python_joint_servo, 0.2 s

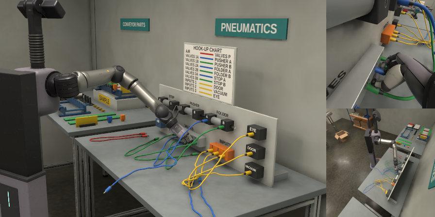R joints 99 10 -52 84 107 -10 22, 448 -590 907, 59 -22 -78, -53 -83 -16, 10, tips 15 24 91, 14 56 91, 6 37 62, -8 33 56. Torso joints 826. Base. Camera -1160 -1369 1488, 84 49 -23, 50 -86 1
arm.servo_j([1.732, 0.181, -0.901, 1.461, 1.867, -0.173, 0.389])
arm.gripper.move(0.010)
arm.move_thumb(0.015, 0.024, 0.091)
arm.move_index(0.014, 0.056, 0.091)
arm.move_middle(0.006, 0.037, 0.062)
arm.move_ring(-0.008, 0.033, 0.056)
torso.move(0.826)
base.move(0.000, 0.000, 0.000)

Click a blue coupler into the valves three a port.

arm.servo_j([1.709, 0.125, -0.962, 1.528, 1.988, -0.243, 0.323])
arm.gripper.move(0.012)
arm.move_thumb(0.014, 0.022, 0.090)
arm.move_index(0.014, 0.059, 0.091)
arm.move_middle(0.006, 0.037, 0.063)
arm.move_ring(-0.008, 0.034, 0.059)
